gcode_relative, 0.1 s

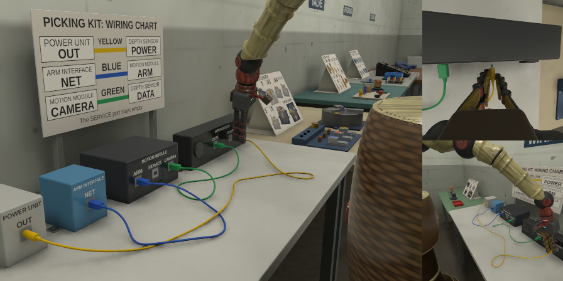R 687 -573 65, 20 -24 -95, 1 -97 25, 14. Base. Camera 95 666 405, 48 -84 -25, -87 -50 1

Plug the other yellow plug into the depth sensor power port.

G91 G1 X3.3 Y0.7 Z1.0 A-0.2 B0.1 C-0.1 S0.0
